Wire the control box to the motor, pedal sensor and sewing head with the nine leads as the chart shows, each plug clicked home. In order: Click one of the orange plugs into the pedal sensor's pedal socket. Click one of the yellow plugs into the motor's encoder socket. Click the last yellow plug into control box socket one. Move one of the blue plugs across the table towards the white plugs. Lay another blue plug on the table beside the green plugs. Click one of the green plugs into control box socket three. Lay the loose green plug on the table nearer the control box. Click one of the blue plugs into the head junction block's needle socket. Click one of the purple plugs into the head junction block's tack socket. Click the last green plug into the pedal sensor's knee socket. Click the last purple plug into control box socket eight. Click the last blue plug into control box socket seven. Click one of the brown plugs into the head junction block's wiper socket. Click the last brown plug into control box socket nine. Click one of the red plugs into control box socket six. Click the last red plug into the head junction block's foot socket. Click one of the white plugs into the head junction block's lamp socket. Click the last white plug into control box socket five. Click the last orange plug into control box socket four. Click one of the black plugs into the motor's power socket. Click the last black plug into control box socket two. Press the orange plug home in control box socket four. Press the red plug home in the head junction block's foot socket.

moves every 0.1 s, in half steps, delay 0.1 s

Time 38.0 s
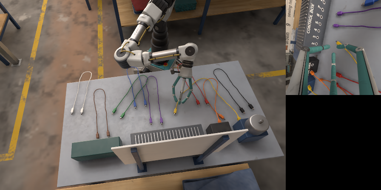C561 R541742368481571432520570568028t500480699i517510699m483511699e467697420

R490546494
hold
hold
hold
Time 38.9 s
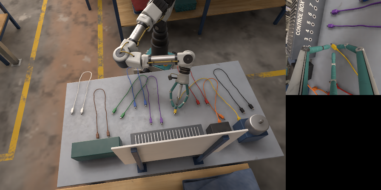C561 R539751365479571432521571568027t500480699i517510699m483510699e464699422

R496524489t500505500i495497500m504497500
Rt500505500i495497500m504497500
Rt500505500i495498500m504498500
Rt500501500i500502500m500502500
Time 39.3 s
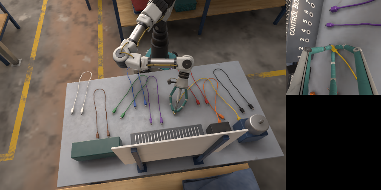C561 R538756362479571432521571567015t500487699i513506700m487506699e464700422

Rt500506497i490496496m510496496
Rt500513495i481491492m518491492
Rt500518492i474487488m525487488
R499496503
R499482503t500516494m524489490
R499464503500498500500t500514496i475489489
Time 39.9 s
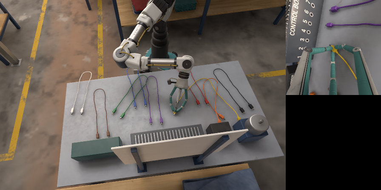C561 R538756361479570432521571567009t500492697i511504699m489504698e464700422

R503434501497490499500t500512496i474489488m525489489
R510414497493480500500i474488488e480512517
R526408485489472502500
R543418470487466501500
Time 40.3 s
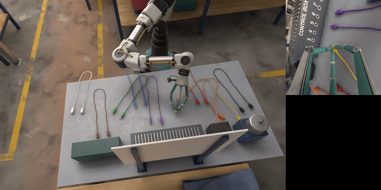C561 R539747361483570430517572568008t500493697i511505699m489505699e462701424

R563446454485464502500t500511496i473489488m526489488
R572480441485464502500
R570512433485466502500
R555536433487468501500t500510497m527490489e501492497
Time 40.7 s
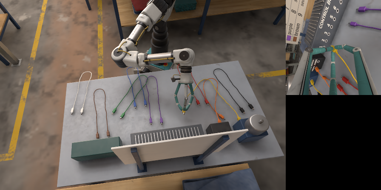C561 R549737353497564423503577564008t500494697i511505699m489505699e463699423

R534542443490476499500
R517540458
R507526477
Ri472490488m528490488
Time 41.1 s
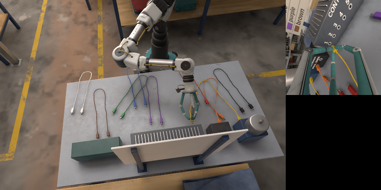C561 R557743342509559420493580559008t500493697i511505699m489505699e464697422

hold
hold
R499498494503494501500i473491488m528491488
R498496485504492500500
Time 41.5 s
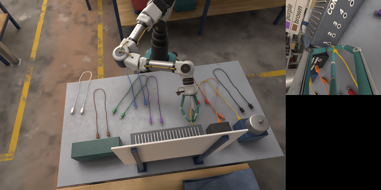C561 R558745341509559420493581559008t500494697i511505699m489505699e464697421

R498496480504492500500
R500496481t500509497m527492488
R503496485
R502496487
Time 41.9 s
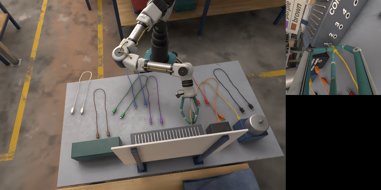C561 R558745338513561422491579560008t500494697i511505699m489506699e463698422

hold
hold
Rt500507497i472491488m528491488
hold
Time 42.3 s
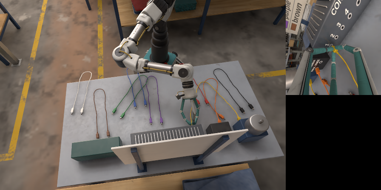C561 R558745336513561422491579560008t500495697i511506699m489507699e464697422

hold
R500496488t500513495i461485480m538485480
R499494479t500514494i459483478m540484478
R498494478m541483478
